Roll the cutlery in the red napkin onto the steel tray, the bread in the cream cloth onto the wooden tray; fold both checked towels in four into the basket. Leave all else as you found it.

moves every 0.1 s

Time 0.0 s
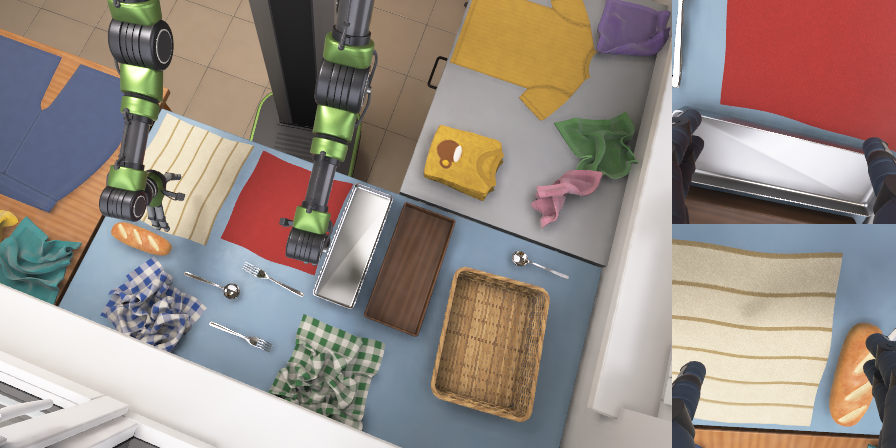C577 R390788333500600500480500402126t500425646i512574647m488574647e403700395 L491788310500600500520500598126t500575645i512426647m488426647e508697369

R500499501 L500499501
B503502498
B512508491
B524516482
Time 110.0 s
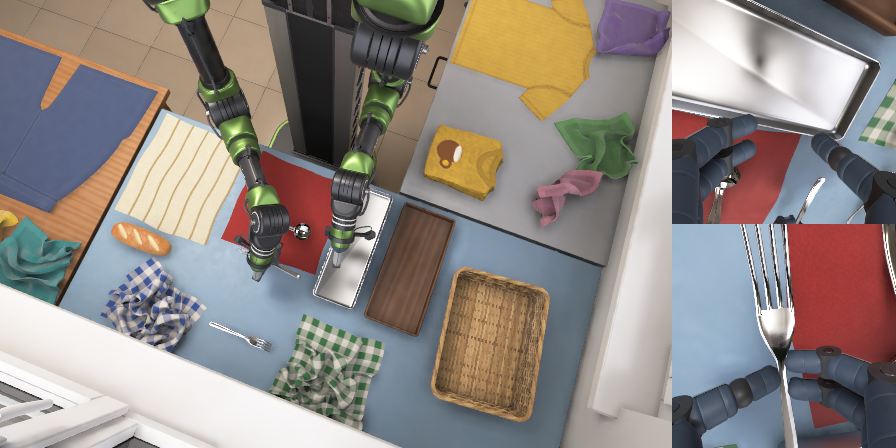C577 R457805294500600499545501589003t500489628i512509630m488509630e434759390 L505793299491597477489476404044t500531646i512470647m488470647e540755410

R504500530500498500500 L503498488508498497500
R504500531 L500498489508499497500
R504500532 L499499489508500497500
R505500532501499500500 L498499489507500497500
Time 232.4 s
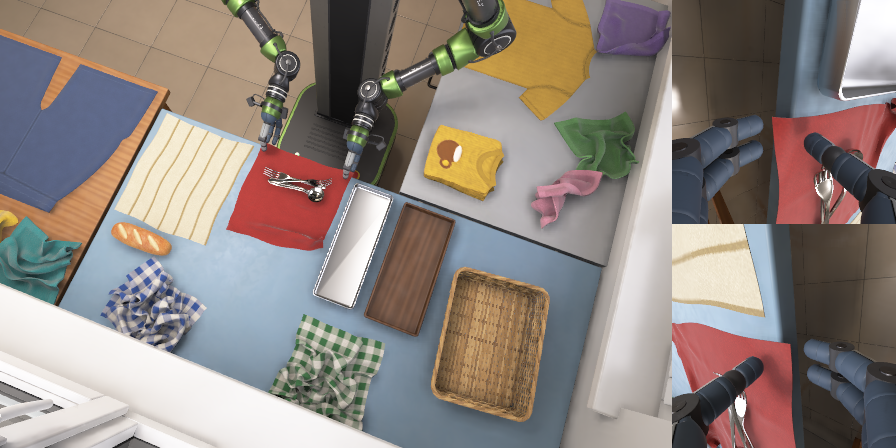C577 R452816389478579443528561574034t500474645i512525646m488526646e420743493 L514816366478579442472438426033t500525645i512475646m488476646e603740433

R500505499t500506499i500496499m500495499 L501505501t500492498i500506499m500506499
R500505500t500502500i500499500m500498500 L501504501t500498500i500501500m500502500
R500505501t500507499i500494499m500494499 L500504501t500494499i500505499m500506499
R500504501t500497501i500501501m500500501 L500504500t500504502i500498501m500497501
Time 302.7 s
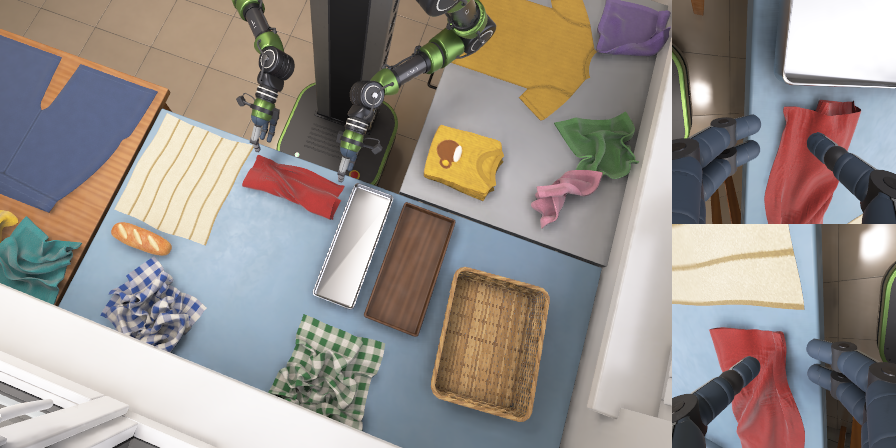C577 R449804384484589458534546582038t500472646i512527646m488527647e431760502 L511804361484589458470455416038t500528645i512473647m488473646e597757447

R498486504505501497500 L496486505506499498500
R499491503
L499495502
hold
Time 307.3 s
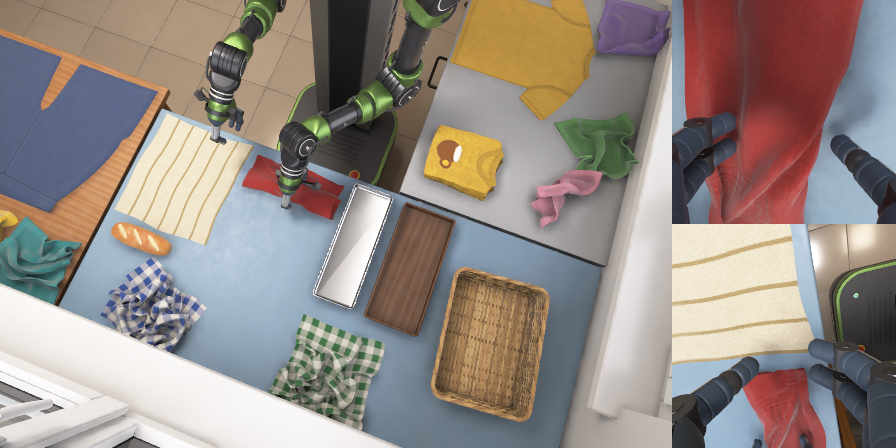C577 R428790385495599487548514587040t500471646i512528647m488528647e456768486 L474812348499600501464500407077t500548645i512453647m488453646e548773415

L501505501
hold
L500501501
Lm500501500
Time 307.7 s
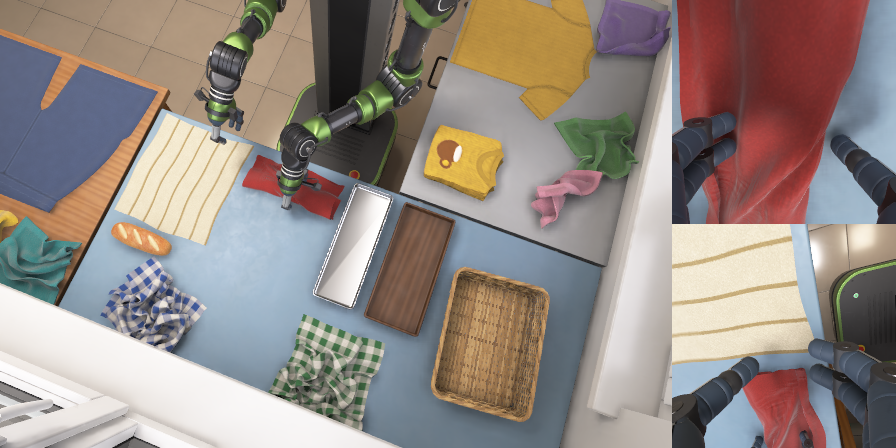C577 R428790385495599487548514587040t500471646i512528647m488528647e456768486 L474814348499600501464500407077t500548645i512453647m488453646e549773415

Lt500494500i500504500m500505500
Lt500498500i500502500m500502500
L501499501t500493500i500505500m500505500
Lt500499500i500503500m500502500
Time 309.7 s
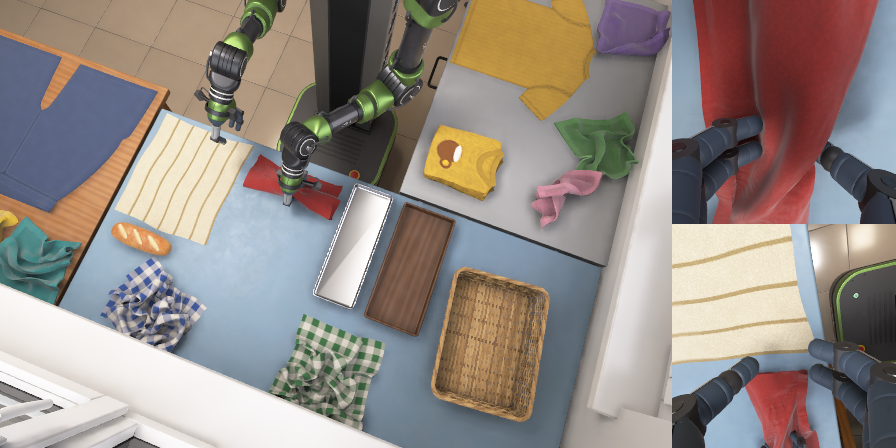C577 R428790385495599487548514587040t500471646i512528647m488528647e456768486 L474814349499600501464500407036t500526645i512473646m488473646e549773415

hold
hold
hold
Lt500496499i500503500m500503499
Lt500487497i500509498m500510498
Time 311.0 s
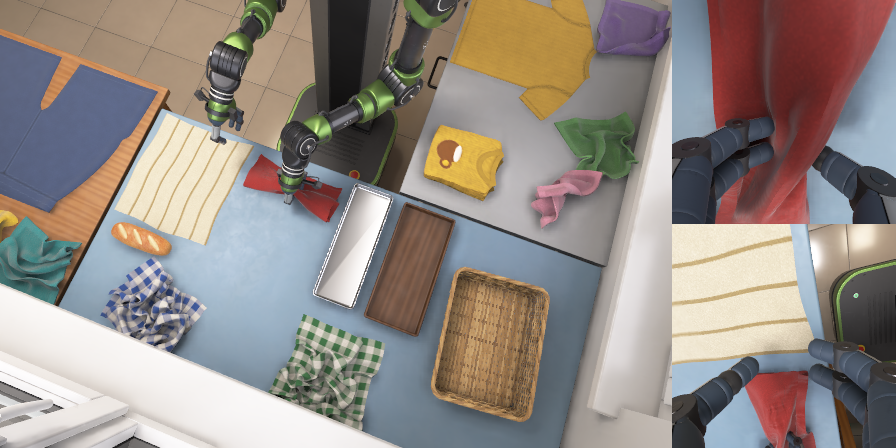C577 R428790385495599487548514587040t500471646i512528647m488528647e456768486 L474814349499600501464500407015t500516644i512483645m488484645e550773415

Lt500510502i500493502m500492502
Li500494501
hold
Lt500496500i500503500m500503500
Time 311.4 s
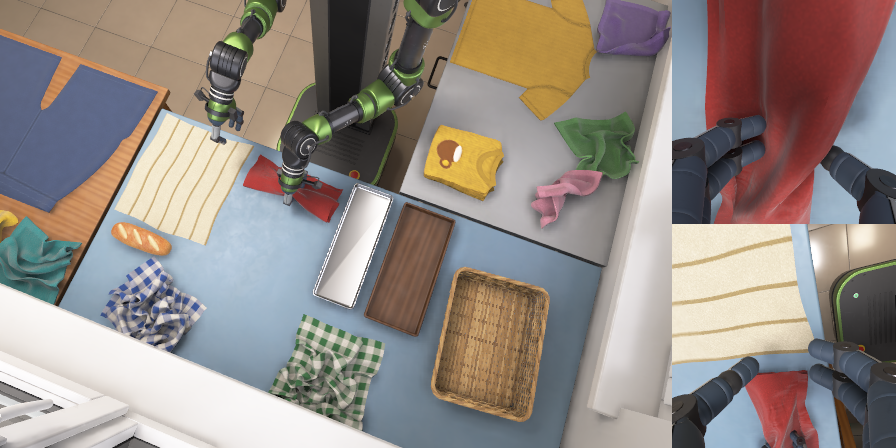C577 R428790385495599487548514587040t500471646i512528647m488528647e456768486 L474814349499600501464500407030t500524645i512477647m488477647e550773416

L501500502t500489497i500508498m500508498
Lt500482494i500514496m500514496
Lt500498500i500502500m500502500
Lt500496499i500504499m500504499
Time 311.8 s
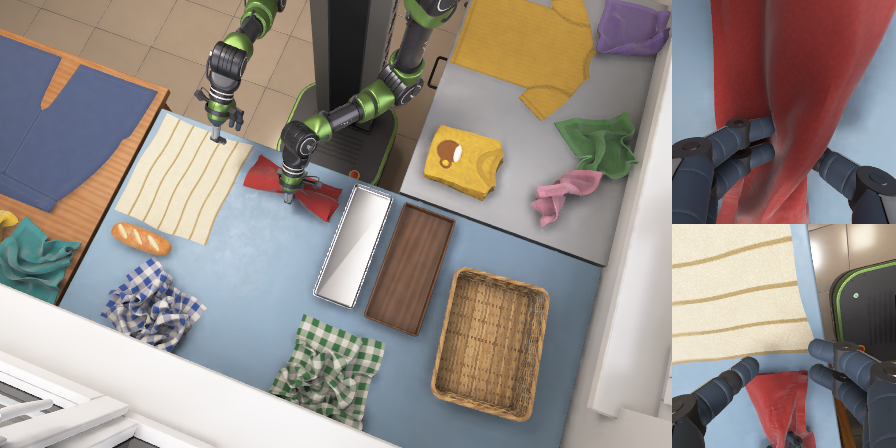C577 R428790385495599487548514587040t500471646i512528647m488528647e456768486 L474814349499600501464500407012t500514643i512484645m488485645e550773416

Lt500496499i500505499m500505499
Lt500497499i500504499m500504499
Lt500493497i500507498m500506498
Lt500491497i500508498m500508498
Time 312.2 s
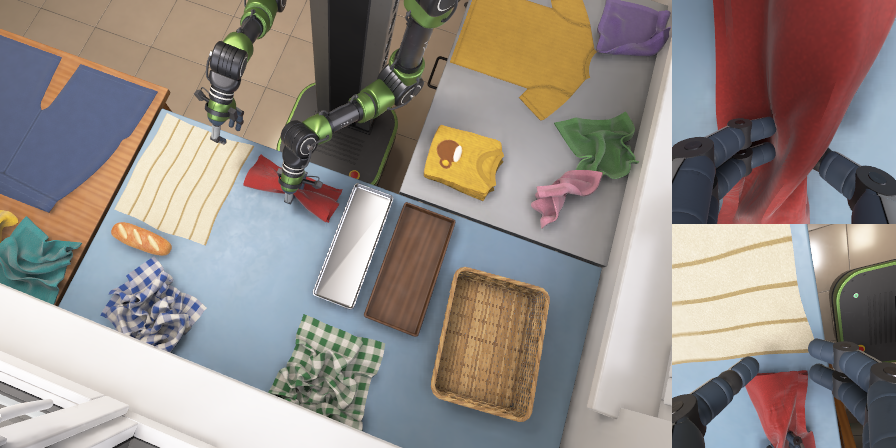C577 R428790385495599487548514587040t500471646i512528647m488528647e456768486 L474814350499600501464500407010t500513643i512486645m488487645e550773416

Lt500485493i500513495m500512495
Lt500484493i500514495m500514495
Lt500484492i500515494
hold
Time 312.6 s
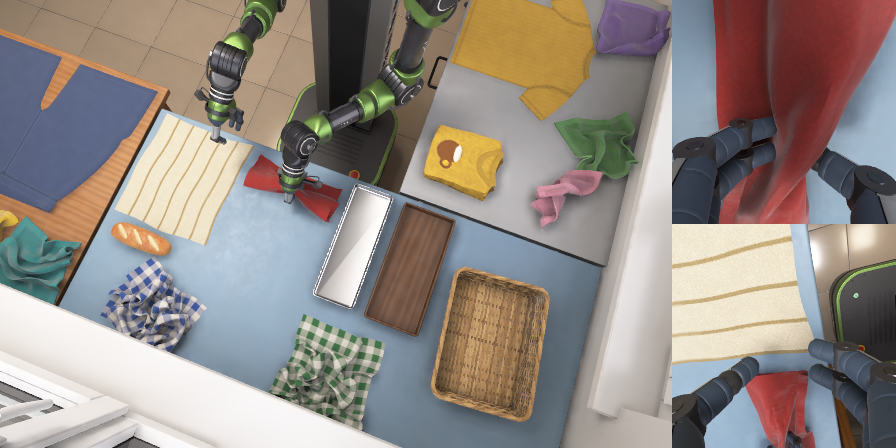C577 R428790385495599487548514587040t500471646i512528647m488528647e456768486 L474814350499600501464500407008t500512642i512487645m488488645e550773416

Lm500514494
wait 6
L500498500
L500497500
L500495500
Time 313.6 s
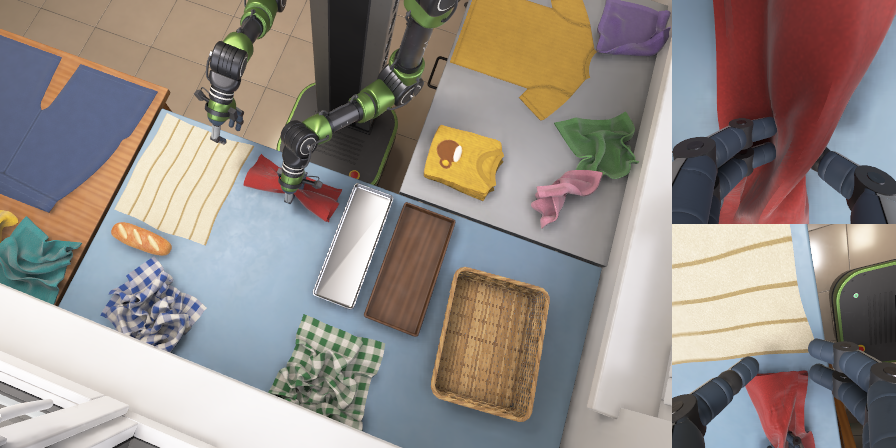C577 R428790385495599487548514587040t500471646i512528647m488528647e456768486 L474814349499600501464500407008t500512642i512487645m488488645e550773416

L500493501
L501490501t500484492
L501488500
L501486499
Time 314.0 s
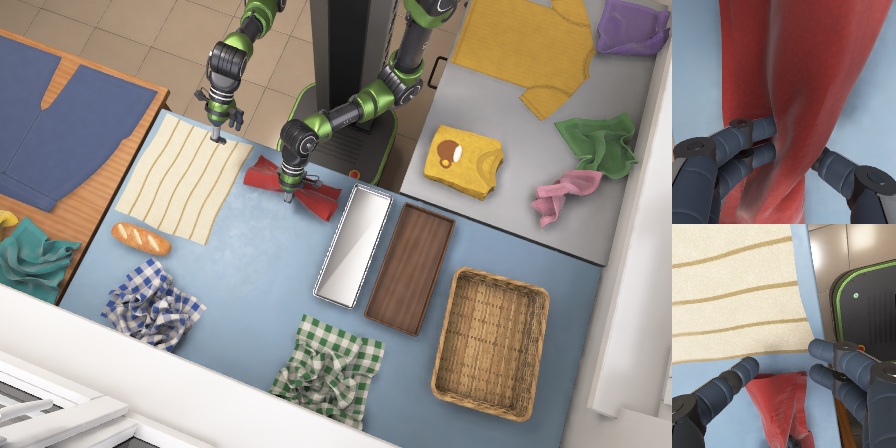C577 R428790385495599487548514587040t500471646i512528647m488528647e456768486 L474811349499600501464500407008t500512642i512487645m488488645e549773415

L500485498
L500483498
L500483498
L501485498
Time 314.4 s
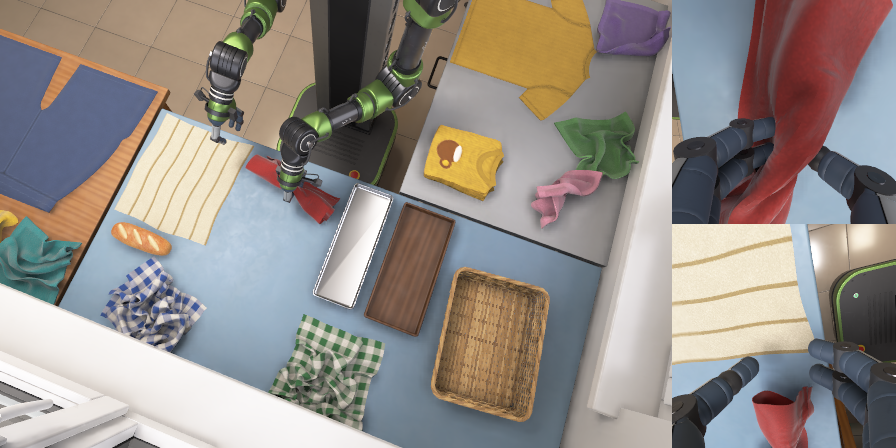C577 R428790385495599487548514587040t500471646i512528647m488528647e456768486 L474807349499600501464500407007t500512642i512487645m488488645e548773414

L501488499500500499500
L501491499
hold
hold
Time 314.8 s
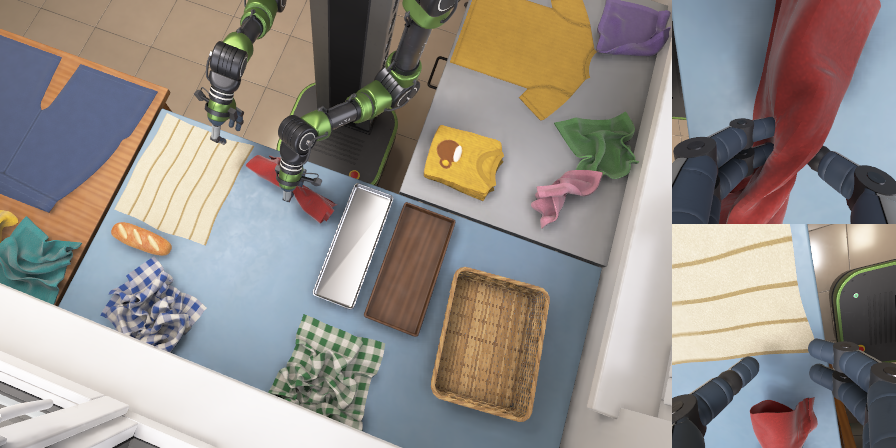C577 R428790385495599487548514587040t500471646i512528647m488528647e456768486 L474804348500600501464501407007t500512642i512487645m488488645e547773414

hold
hold
hold
hold
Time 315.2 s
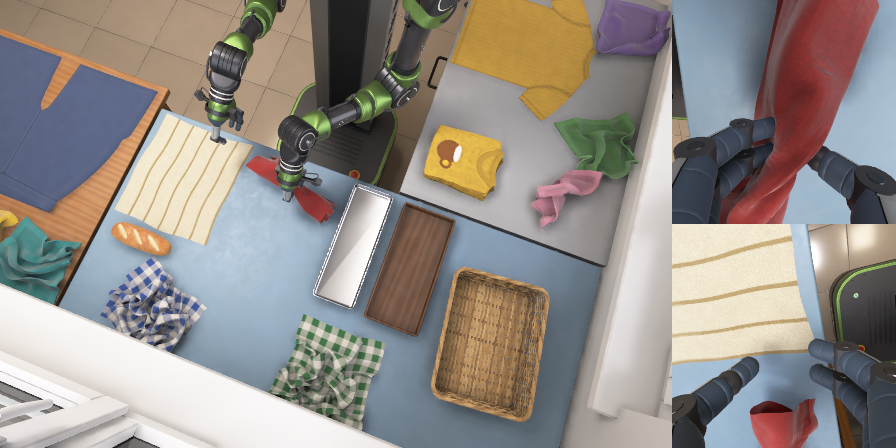C577 R428790385495599487548514587040t500471646i512528647m488528647e456768486 L474804348500600501464501407007t500512642i512487645m488488645e547773414

L500499502
hold
hold
hold
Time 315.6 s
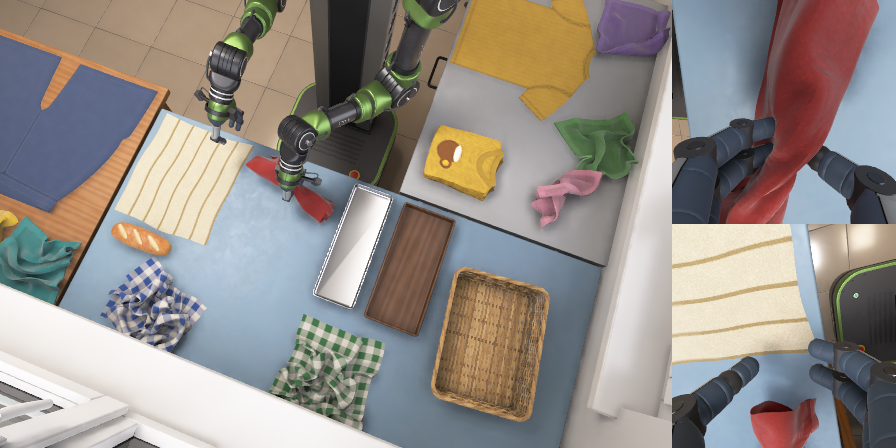C577 R428790385495599487548514587040t500471646i512528647m488528647e456768486 L474804348500600501464501407007t500512642i512487645m488488645e547773414

hold
hold
hold
hold
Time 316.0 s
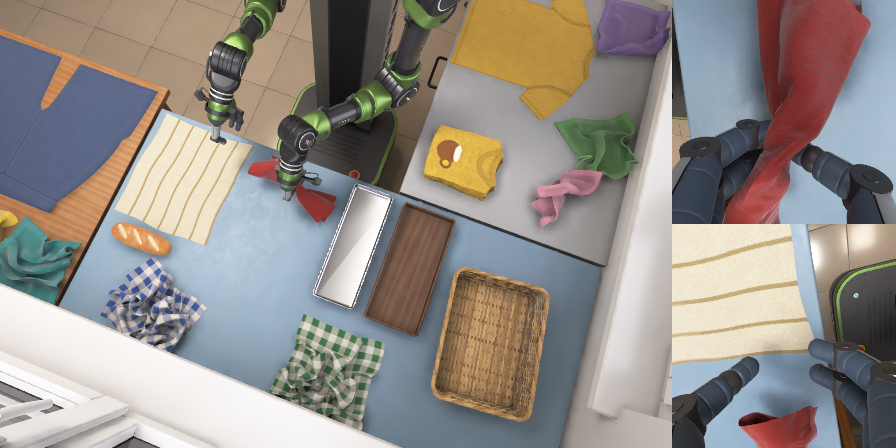C577 R428790385495599487548514587040t500471646i512528647m488528647e456768486 L474804348500600501464501407000t500505640i512492643m488493643e547773414

Lt500490496i500510496m500509497
hold
Lt500490496
Lt500489495i500510496m500511496
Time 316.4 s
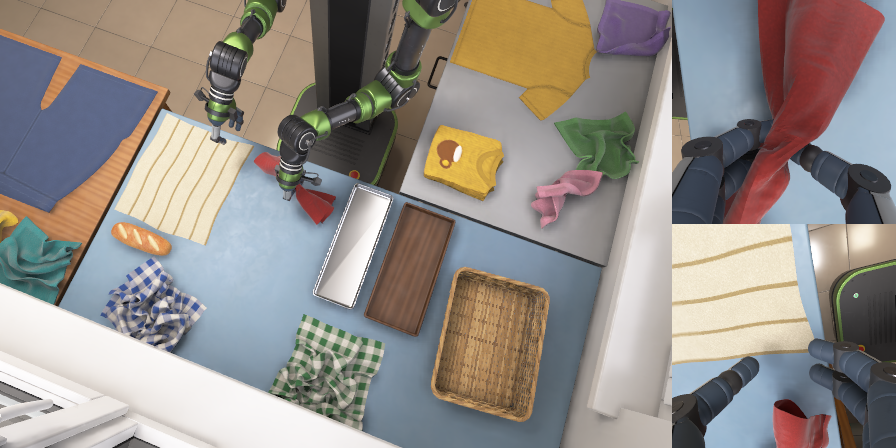C577 R428790385495599487548514587040t500471646i512528647m488528647e456768486 L474804348500600501464501407000t500505640i512493644m488493644e547773414

Lt500490495m500510496
Lt500491497i500509497m500509497
Lt500493497i500507497m500508497
Lt500494498i500506498m500506498
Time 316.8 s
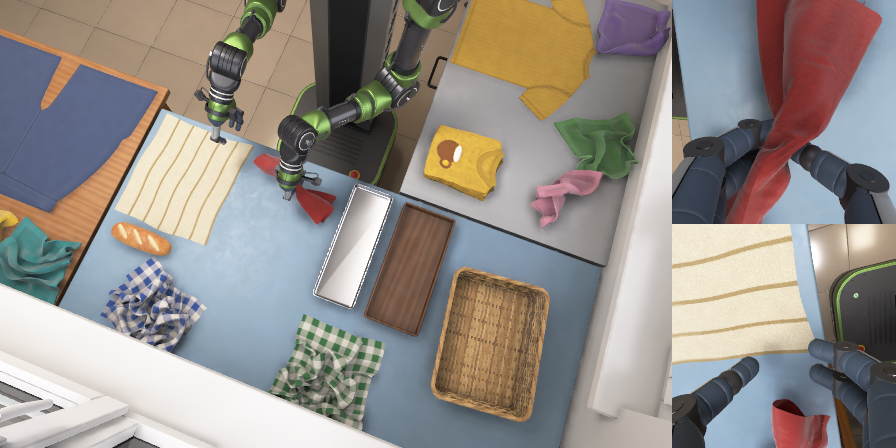C577 R428790385495599487548514587040t500471646i512528647m488528647e456768486 L474804348500600501464501407000t500505641i512493644m488493644e547773414

Lt500496499i500505498m500505498
Lt500499500i500502499m500503499
Lt500501501i500501500m500502500
Lt500502501i500500501m500501500
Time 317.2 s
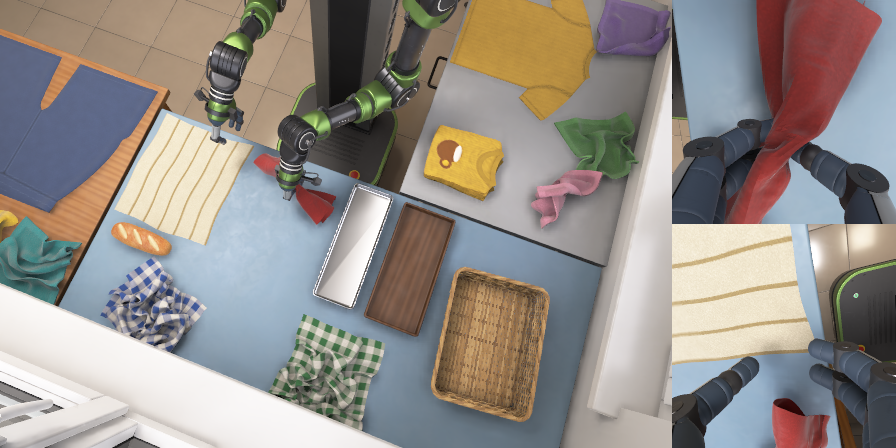C577 R428790385495599487548514587040t500471646i512528647m488528647e456768486 L474804348500600501464501407000t500507642i512492645m488493645e547773414

Lt500503502i500499501m500499501
hold
Lt500502502i500499500
hold
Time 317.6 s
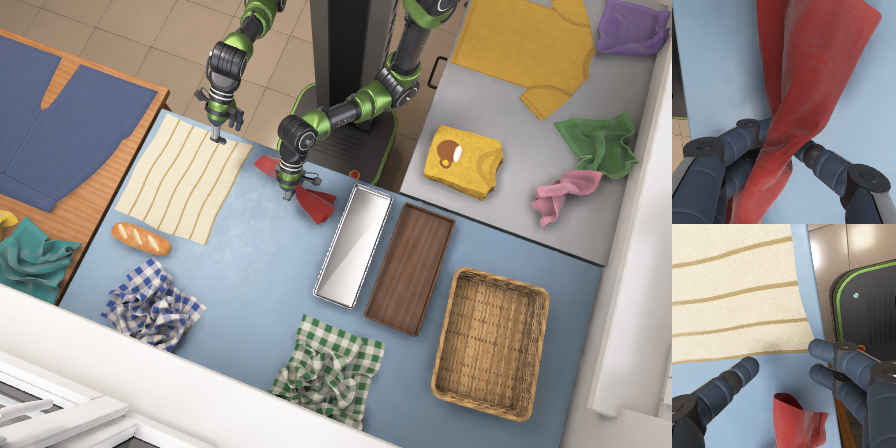C577 R428790385495599487548514587040t500471646i512528647m488528647e456768486 L474804348500600501464501407002t500510645i512491646m488492646e547773414

Lm500499500
hold
hold
hold
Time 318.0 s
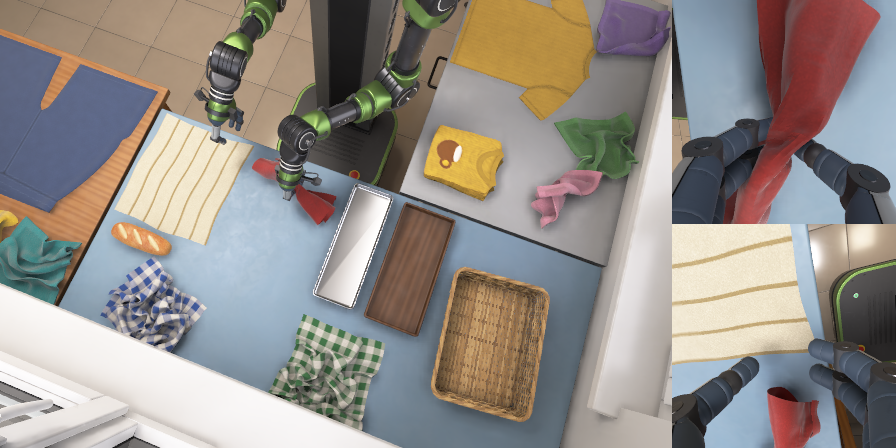C577 R428790385495599487548514587040t500471646i512528647m488528647e456768486 L474804348500600501464501407003t500511645i512490646m488490646e547773414

hold
hold
hold
hold
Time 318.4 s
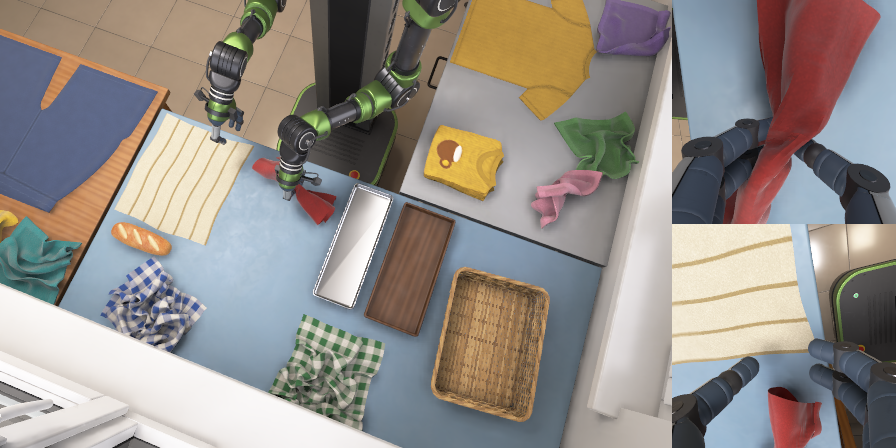C577 R428790385495599487548514587040t500471646i512528647m488528647e456768486 L474804348500600501464501407003t500511645i512490646m488490646e547773414

Lt500501500
hold
hold
Lt500499500
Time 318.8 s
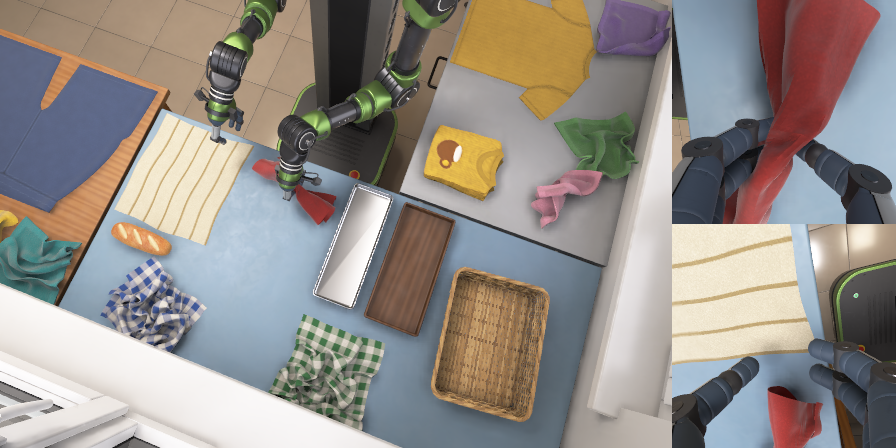C577 R428790385495599487548514587040t500471646i512528647m488528647e456768486 L474804348500600501464501407005t500512645i512490646m488490646e547773414

Lm500501500
hold
hold
hold
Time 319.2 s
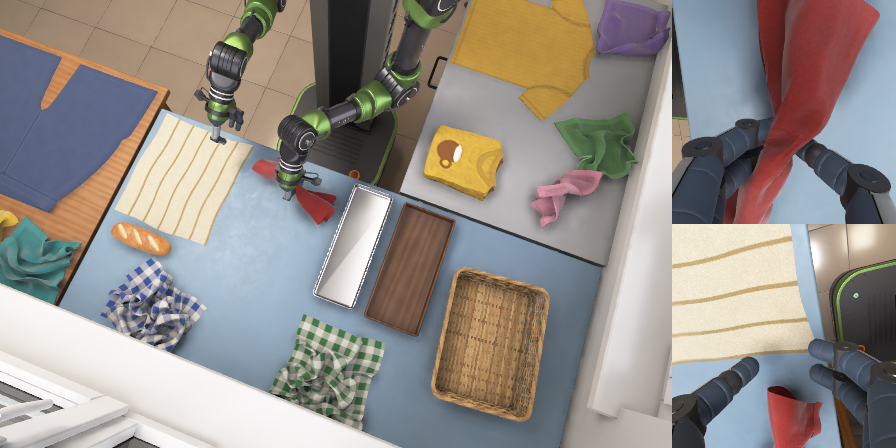C577 R428790385495599487548514587040t500471646i512528647m488528647e456768486 L474804348500600501464501407004t500512646i512490646m488490646e547773414

hold
hold
hold
hold
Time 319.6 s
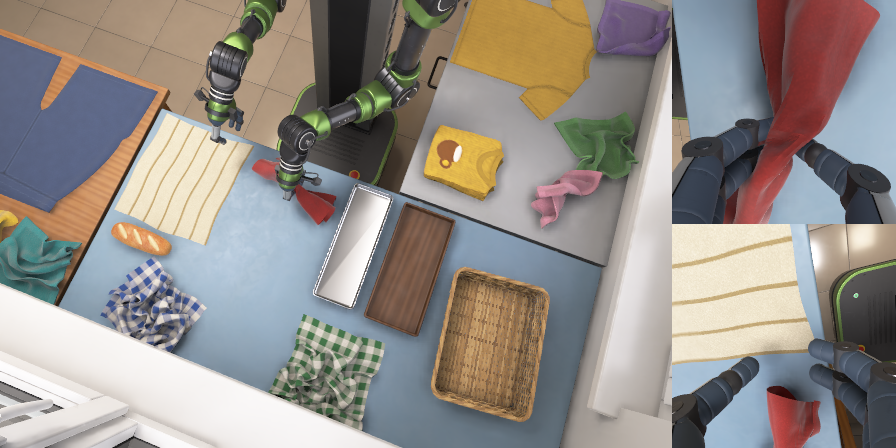C577 R428790385495599487548514587040t500471646i512528647m488528647e456768486 L474804348500600501464501407004t500512646i512490646m488490646e547773414

hold
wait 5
Lt500495498i500503499m500504499
Lt500488494i500509496m500509496
Lt500481490i500514494m500515493
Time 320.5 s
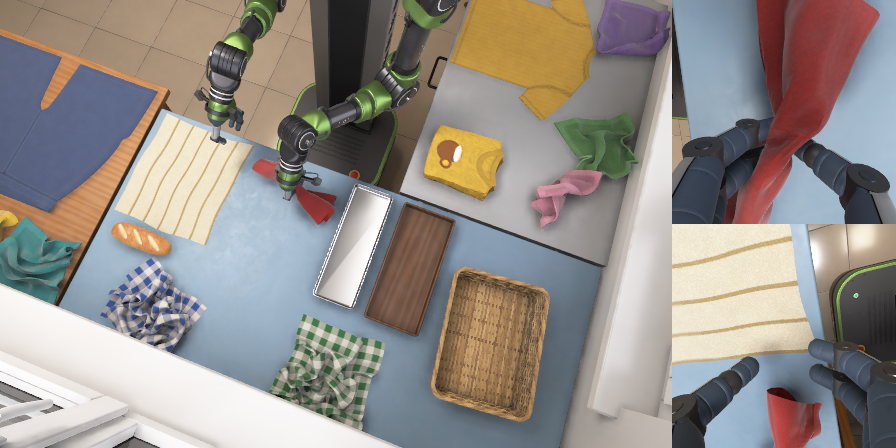C577 R428790385495599487548514587040t500471646i512528647m488528647e456768486 L474804348500600501464501407000t500509644i512491646m488493646e547773414

Lt500482490i500515493m500514493
hold
Lt500485492i500513494
hold
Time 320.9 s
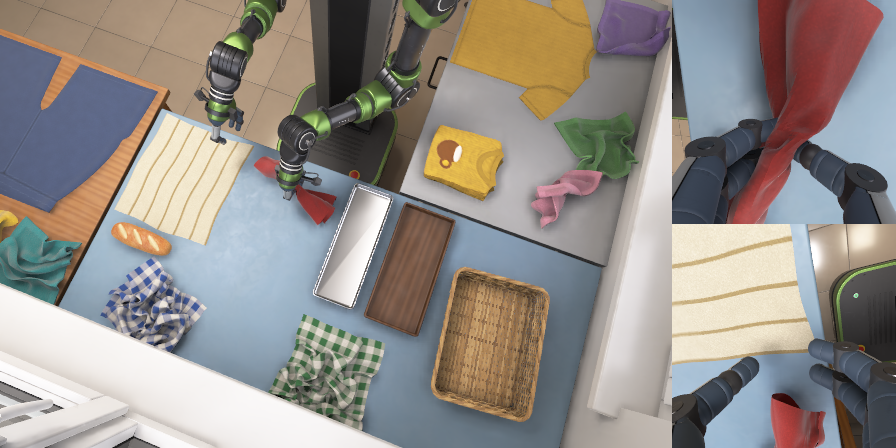C577 R428790385495599487548514587040t500471646i512528647m488528647e456768486 L474804348500600501464501407000t500506643i512493645m488494645e547773414

hold
L501497501
L501494501
L501491501
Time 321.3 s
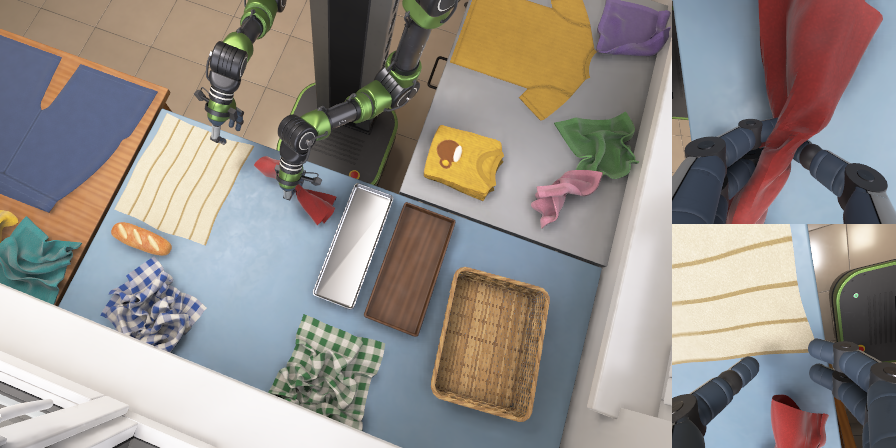C577 R428790385495599487548514587040t500471646i512528647m488528647e456768486 L474803348500600501464501407000t500506643i512493645m488494645e547773414

L501490501
L500489501
L500489501
L500489501
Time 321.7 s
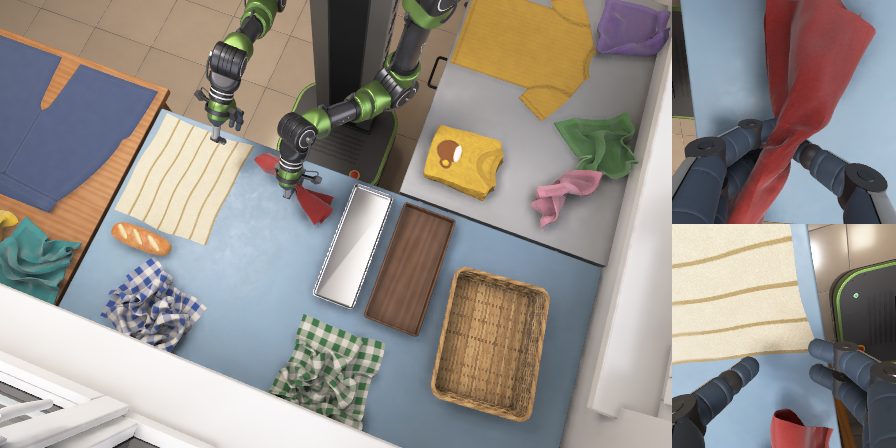C577 R428790385495599487548514587040t500471646i512528647m488528647e456768486 L474801348500600501464501407000t500506643i512493645m488494645e546773413

L501489500
L501490500
hold
hold
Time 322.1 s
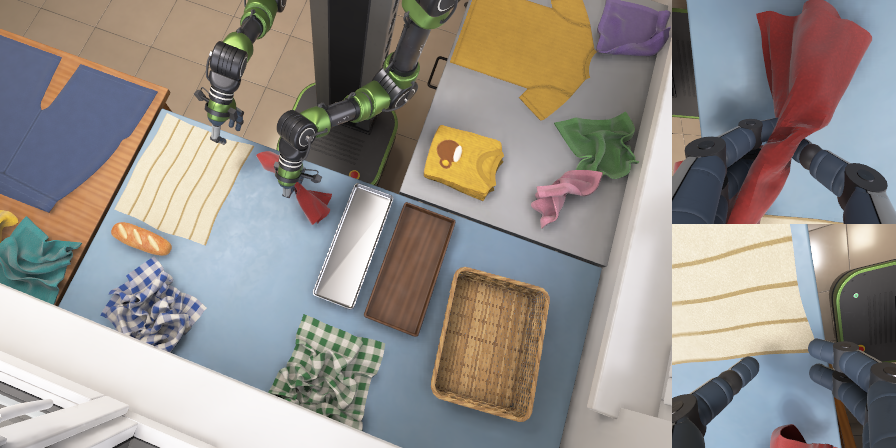C577 R428790385495599487548514587040t500471646i512528647m488528647e456768486 L474798348500600501464501407000t500506643i512493645m488494645e545772412

hold
hold
hold
hold
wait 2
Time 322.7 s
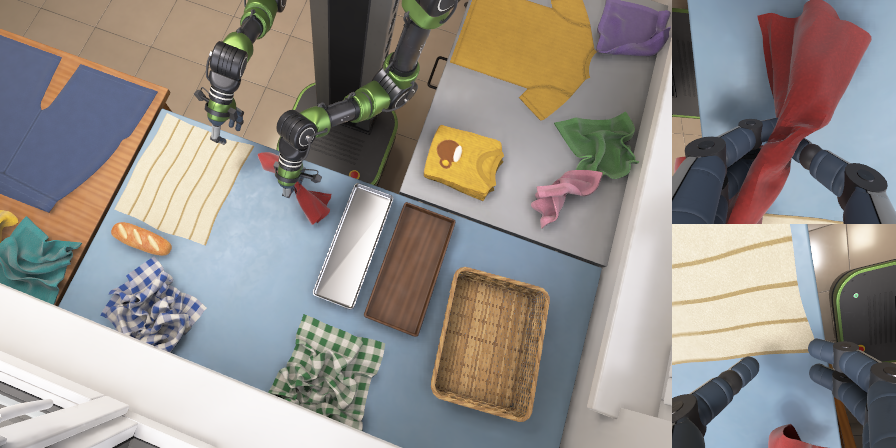C577 R428790385495599487548514587040t500471646i512528647m488528647e456768486 L474797348500600501464501407000t500506643i512493645m488494645e545772412

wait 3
L500498501499499499500
L500497500498499497500
L500495499498498496500
L500494499498498494500
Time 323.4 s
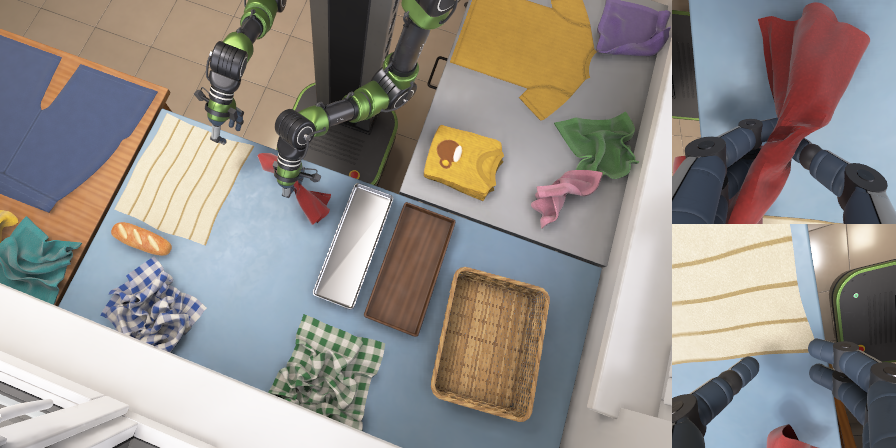C577 R428790385495599487548514587040t500471646i512528647m488528647e456768486 L474797348502600499465500406000t500506643i512493645m488494645e544772412

L499493499497498493500
L499493498497498493500
L499493498497497493500
L500494498497496493500
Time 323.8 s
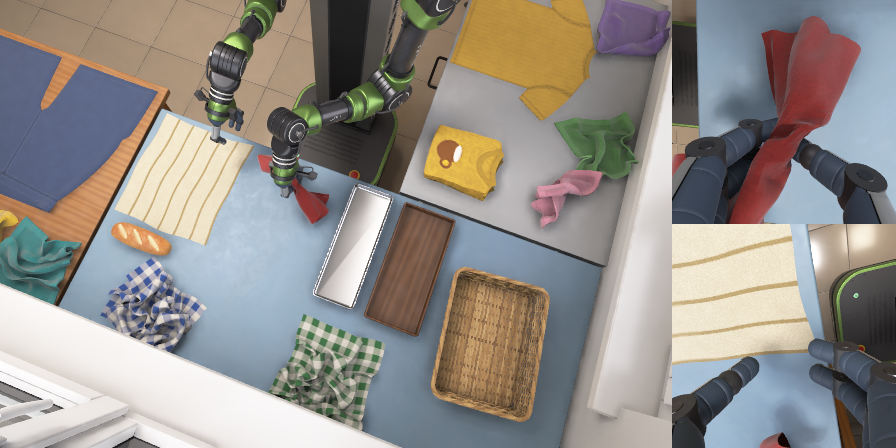C577 R428790385495599487548514587040t500471646i512528647m488528647e456768486 L474795347509599497467500405000t500506643i512493645m488494645e541772410

L500493497497495493500
L501494496498493494500
L502495494499491495500
L503495493499488497500
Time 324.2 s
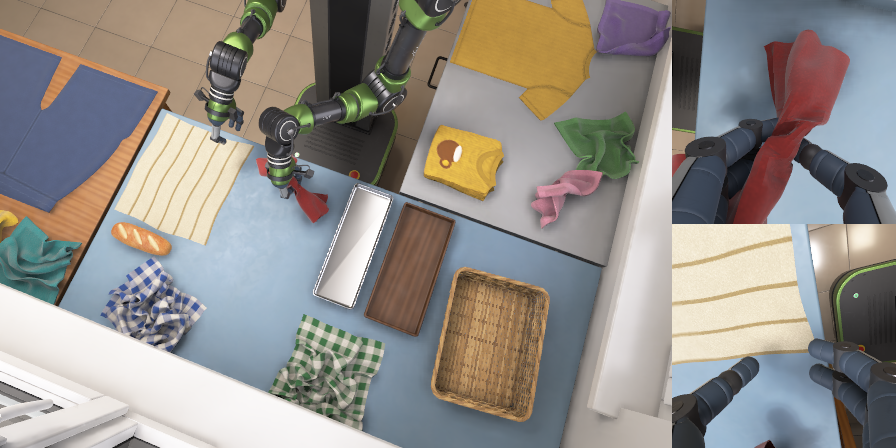C577 R428790385495599487548514587040t500471646i512528647m488528647e456768486 L474794346516599495474500404000t500506643i512493645m488494645e537771408

L504496492500487497500
L505496491500486498500
L504496491500485498500
L505496491500485498500
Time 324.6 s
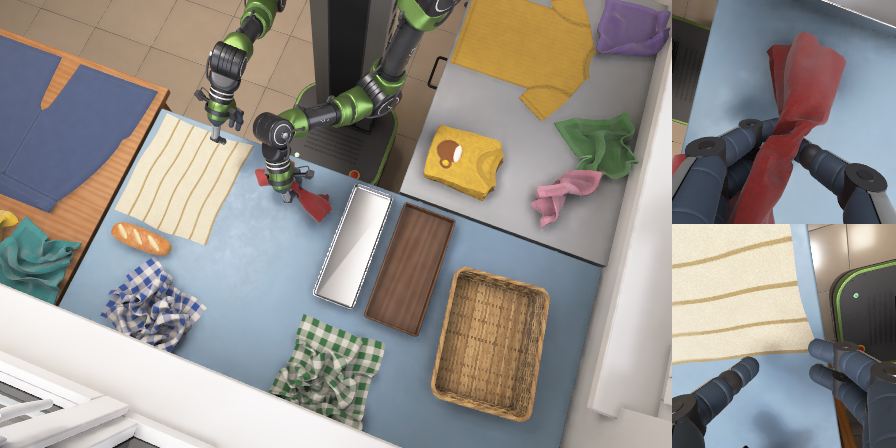C577 R428790385495599487548514587040t500471646i512528647m488528647e456768486 L475793343519598498486500401000t500506643i512493645m488494645e534770405

L504496491500485498500
L505496491500485498500
L504496492499485498500
L505496491499485498500
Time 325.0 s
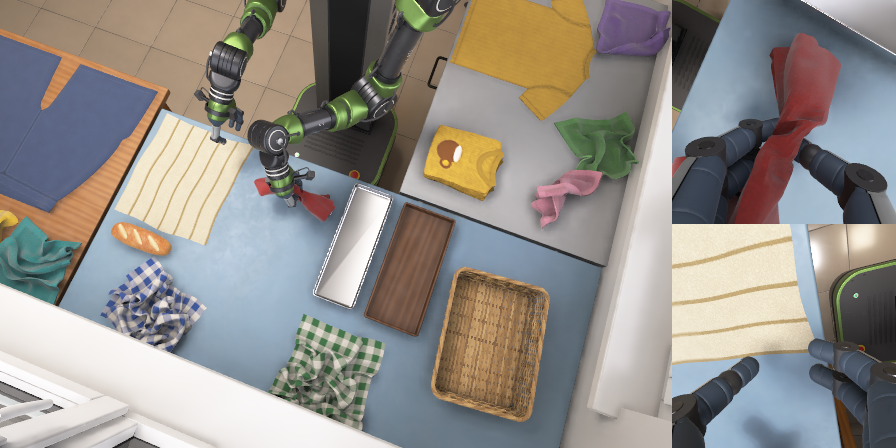C577 R428790385495599487548514587040t500471646i512528647m488528647e456768486 L477792340521598501503501400000t500506643i512493645m488494645e530769402

L505496492500485498500
L505496491500485498500
L504496491500485498500
L504496491500485498500
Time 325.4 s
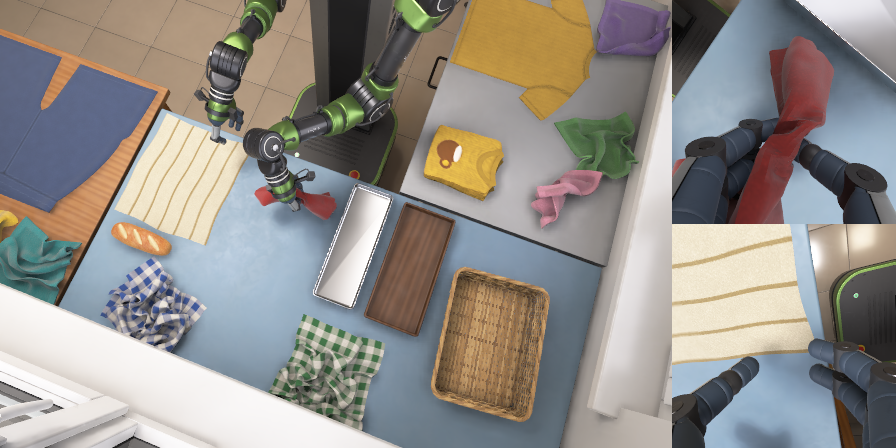C577 R428790385495599487548514587040t500471646i512528647m488528647e456768486 L478791337523597505521500402000t500506643i512493645m488494645e527767399

L504496491500485498500
L505496492500486498500
L504496493500488498500
L503497495500491498500
